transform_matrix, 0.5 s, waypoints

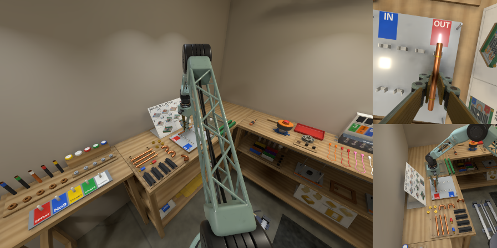R 755 -557 72, -1 0 -100, 100 -2 -1, 14. Base. Camera 43 147 759, 60 -60 -53, -71 -71 0
matrix: 0.019 1.000 -0.006 0.755 1.000 -0.019 0.004 -0.557 0.004 -0.006 -1.000 0.072; gripper: 0.014
base: 0.000 0.000 0.000

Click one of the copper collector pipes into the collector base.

matrix: 0.020 1.000 -0.002 0.755 1.000 -0.020 0.002 -0.558 0.002 -0.002 -1.000 0.048; gripper: 0.000
